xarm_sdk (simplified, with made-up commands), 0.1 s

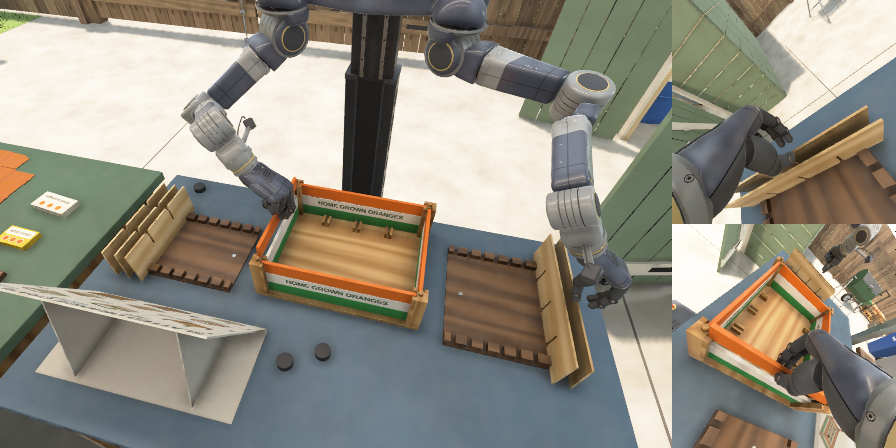R 457 -116 133, 3 -1 -100, 1 100 -1, 3, tips 15 39 124, 24 56 125, 6 57 125, -10 42 56, -22 42 51. L 519 552 119, 0 0 -100, -1 -100 0, 13, tips 15 -33 124, 23 -60 125, 6 -61 125, -10 -40 66, -21 -39 59. Base. Camera 1024 159 749, -67 -16 -73, -24 97 1
right.set_servo_cartesian([457.1, -115.6, 133.5, -179.4, 1.5, 179.4])
right.set_gripper_position(24)
right.move_thumb(14.9, 38.6, 124.2)
right.move_index(23.7, 56.2, 125.3)
right.move_middle(6.2, 56.5, 125.4)
right.move_ring(-10.4, 42.1, 56.0)
right.move_little(-21.9, 41.5, 50.9)
left.set_servo_cartesian([519.0, 551.7, 119.1, -179.9, -0.1, -0.5])
left.set_gripper_position(115)
left.move_thumb(14.9, -32.8, 124.3)
left.move_index(23.4, -60.4, 125.1)
left.move_middle(6.2, -61.2, 125.3)
left.move_ring(-10.3, -40.1, 65.8)
left.move_little(-21.3, -39.3, 59.2)
base.move(0.0, 0.0, 0.0)

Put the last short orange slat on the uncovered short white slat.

right.set_servo_cartesian([457.8, -114.9, 128.0, -179.2, -0.2, 179.4])
right.set_gripper_position(0)
right.move_thumb(17.0, 58.0, 116.7)
right.move_index(21.7, 46.3, 121.4)
right.move_middle(5.5, 47.9, 121.1)
right.move_ring(-10.2, 42.0, 55.9)
right.move_little(-21.3, 41.1, 51.7)
left.set_servo_cartesian([519.9, 551.5, 119.0, -179.9, -0.1, -0.5])
left.move_thumb(15.3, -33.0, 124.3)
left.move_index(23.5, -60.3, 125.1)
left.move_middle(6.2, -61.0, 124.8)
left.move_ring(-10.4, -40.2, 65.5)
left.move_little(-21.6, -39.3, 58.5)
base.move(0.1, 0.0, 0.0)
